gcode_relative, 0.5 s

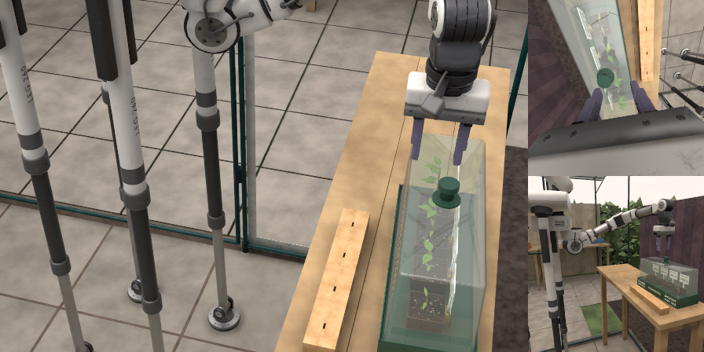R 736 -229 273, 0 0 -100, -98 -22 0, 50. Base. Camera 891 -1147 958, -33 70 -63, 90 43 0

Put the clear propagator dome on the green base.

G91 G1 X-62.8 Y-14.9 Z24.3
